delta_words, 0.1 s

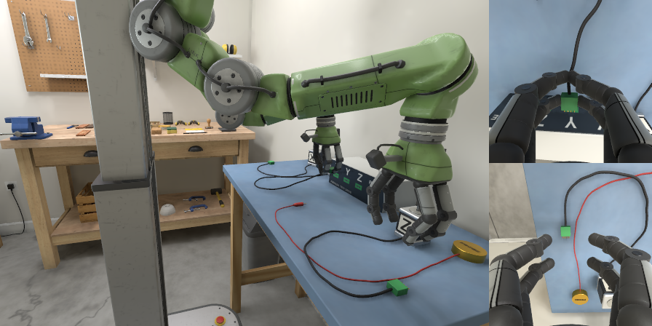R 275 220 380, 0 100 0, -29 0 96, 46, tips 18 -31 147, 18 31 147, -18 31 147, -18 -31 147. L 285 257 804, 13 99 -2, -29 6 96, 0, tips 19 1 146, 18 -7 147, -18 -17 146, -18 15 145. Base. Camera 350, 1 29 96, 100 -2 0

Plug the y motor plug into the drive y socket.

R left 1 open 1t500500500i500500500m500500500r500500500 L right 10 down 29 away 6 tipaway 1 tipleft 6t499457459i500556436m500557446r500445449 B500500500
